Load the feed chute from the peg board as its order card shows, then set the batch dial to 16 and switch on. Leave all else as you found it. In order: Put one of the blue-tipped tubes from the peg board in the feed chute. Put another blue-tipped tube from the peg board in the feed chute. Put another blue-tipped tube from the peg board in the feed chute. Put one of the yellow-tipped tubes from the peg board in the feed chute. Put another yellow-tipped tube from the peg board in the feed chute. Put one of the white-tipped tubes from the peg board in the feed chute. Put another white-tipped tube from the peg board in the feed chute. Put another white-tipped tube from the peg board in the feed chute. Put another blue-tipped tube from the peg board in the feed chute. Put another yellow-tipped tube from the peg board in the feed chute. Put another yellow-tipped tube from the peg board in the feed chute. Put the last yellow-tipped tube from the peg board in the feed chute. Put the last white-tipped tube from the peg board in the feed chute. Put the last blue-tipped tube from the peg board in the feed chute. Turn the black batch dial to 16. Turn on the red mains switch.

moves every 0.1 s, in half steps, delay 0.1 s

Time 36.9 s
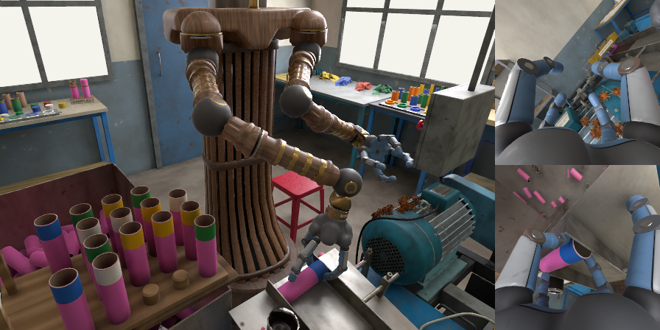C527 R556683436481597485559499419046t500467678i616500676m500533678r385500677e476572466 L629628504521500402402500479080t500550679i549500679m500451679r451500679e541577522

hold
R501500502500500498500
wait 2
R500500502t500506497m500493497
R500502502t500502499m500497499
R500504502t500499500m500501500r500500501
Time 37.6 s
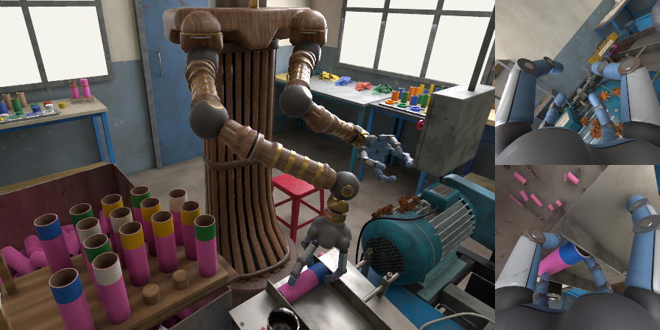C527 R556684436484598486560499420046t500467678i616500676m499533678r384500676e474574466 L629628504521500402402500479080t500550679i549500679m500451679r451500679e540577522

R500500502t500498500m500501500r501500500
R500480502t500498500m500502500r501500500
R498452501t500498500m500502500r501500500
R495424503t500494500i510500495m500506500r490500495e485462492
R491408504502504499500t500492500i520500489m500509500r481500490e482448491
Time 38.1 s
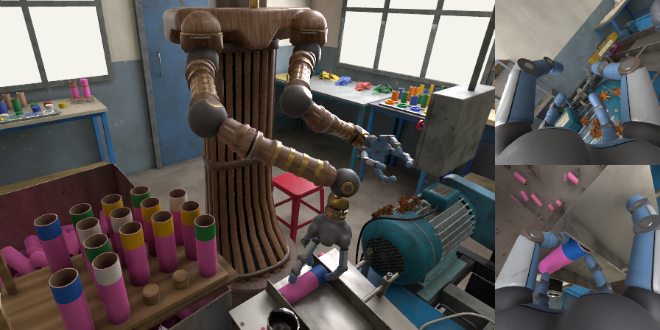C527 R556680436484598486560499420051t500464678i616500676m499535679r384500676e472572466 L629628504521500402402500479080t500550679i549500679m500451679r451500679e541577522

R473404501502510499500t500493500m501508500r482500490e465448491
R455408499503514497500i515500490r482500488e444454492
R441412497503518495500i512500491r487500490e429454494
R436416498503520495500i510500492
R436416500503520495500r494500496
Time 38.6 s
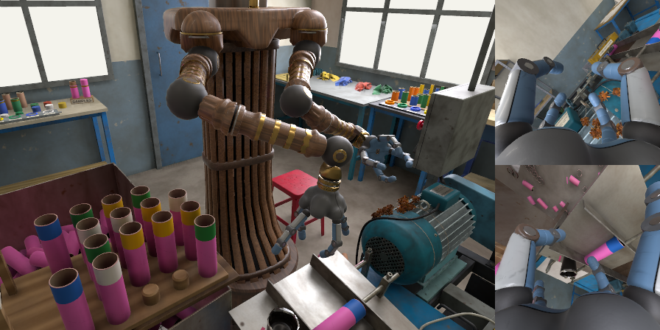C527 R547656436486598489551498414069t500456678i639500663m500544679r360500662e458557463 L629628504521500402402500479080t500550679i549500679m500451679r451500679e541577522

R436416500503520495500e431462505
R436416498503520495500i502500499e432456509
R435416498503520495500e435456512
R430420499503518497500
R426426500503518497500
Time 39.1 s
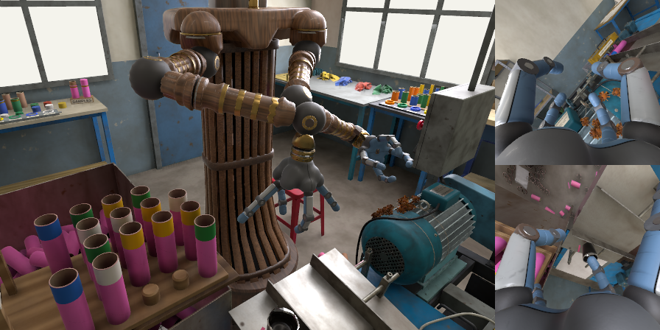C527 R529633435491599493534497406069t500456678i646500657m500544679r354500658e436545466 L629628504521500402402500479080t500550679i549500679m500451679r451500679e541577522

R420434498503520495500
R414442499505520495500e423478528
R407452499505518495500e424478532
R405464498503516497500e418488537
R402478497501516496500e420498539
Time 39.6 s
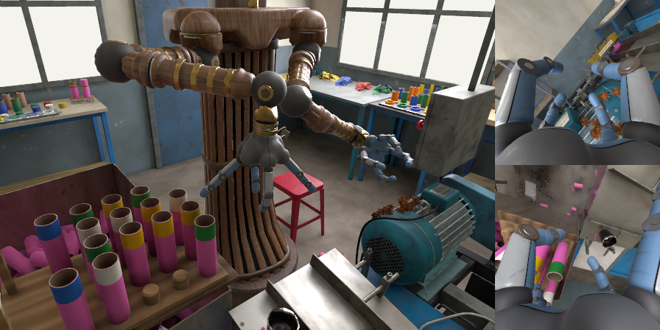C527 R506616434495600498517498402069t500456678i646500658m500544679r354500658e413537474 L629628504520500402402500480080t500550679i549500679m500451679r451500679e541577522

R398490496503514497500e421500544
R397498498503512497500e426504545
R399500499503512497500e430510546
R403508498502512499500e435516545
R412516498500510498500e446518540
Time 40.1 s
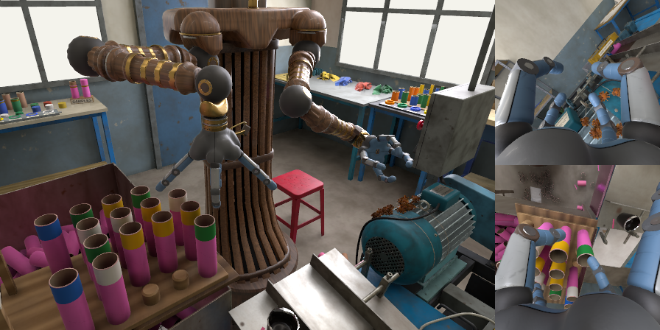C527 R478614433500600500504500400069t500456678i646500658m500544679r354500658e389537488 L629628504520500402402500480080t500550679i549500679m500451679r451500679e541577522

R434522500e464518528
R458522502
R481514503
hold
hold
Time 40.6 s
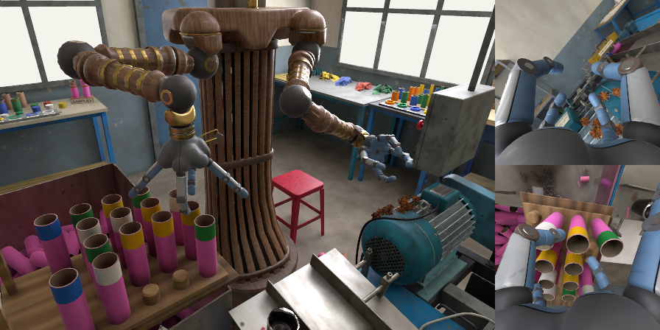C527 R462619433501600500500500400069t500456678i646500658m500544679r354500658e379540496 L629628504521500402402500479080t500550679i549500679m500451679r451500679e541577522

hold
R501510502t500501500m500498500
R503522503500502500500t500504500m500495500
R503526503
R503524503t500504500m500495500
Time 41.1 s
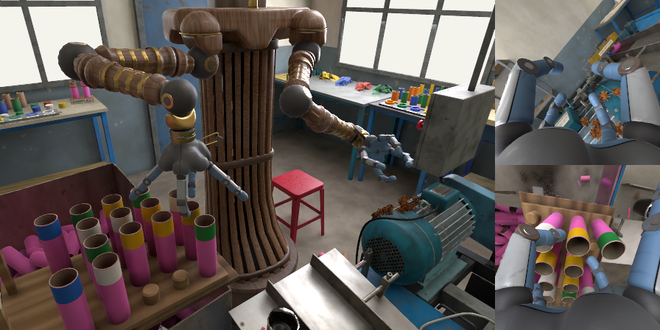C527 R462622433501600500499500400066t500457678i646500658m500543679r354500658e379542496 L629628504521500402402500479080t500550679i549500679m500451679r451500679e541577522

R501518504t500504500m500495500
R501510504m500495500
Rt500504500m500495500
Rt500504500m500495500
R501498502m500495500
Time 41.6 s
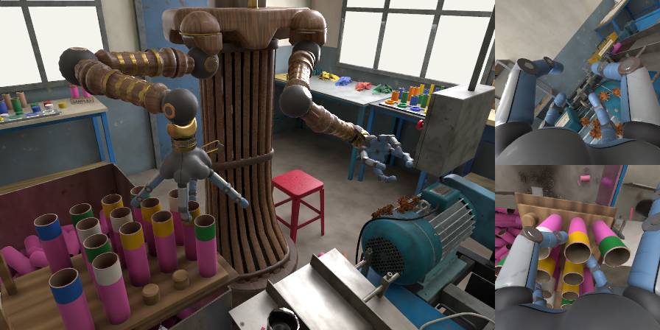C527 R463626433501600500499500400053t500463678i646500658m500535679r354500658e379545495 L629628504521500402402500479080t500550679i549500679m500451679r451500679e541577522

R501494502t500499501m500499500
R501470502t500502499i499500501m500495498r501500501e507482496
R503442505500498502500t500506498i496500504m500491496r505500504e509462498
R515420514498494508500t500509496i492500506m500489495r507500506e518448492
R532416527495488513500i492500507r508500506e536440482
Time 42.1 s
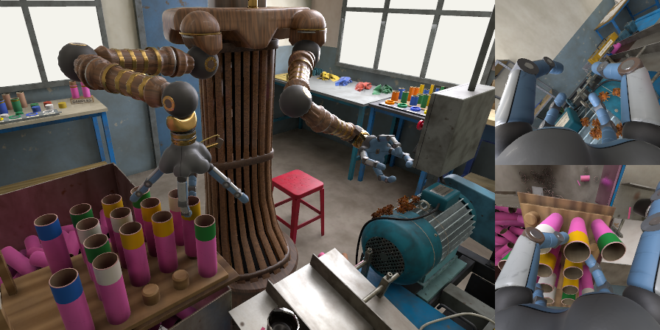C527 R463620433500600500500500400048t500465679i645500659m500532679r356500659e380540495 L629628504521500402402500479080t500550679i549500679m500451679r451500679e541577522

R550440538493482521500t500508497i492500506m500489496r508500506e553438470
R563472545491480527500i492500506r508500506
R572496543491478529500i491500506r508500505
R580510535491476529500r508500505
R591524523493476527500i501500499m500489495r508500505e620486434
